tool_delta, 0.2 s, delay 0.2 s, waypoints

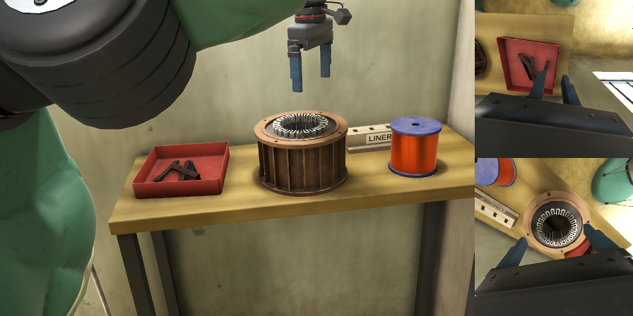R 138 249 916, 0 100 0, -62 0 -78, 110. L -273 285 919, 0 100 0, -99 0 17, 30. Base. Camera 492, -4 42 91, 99 10 0

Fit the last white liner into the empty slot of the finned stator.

R501502500500500502500 L502500500500499500500 B500500500
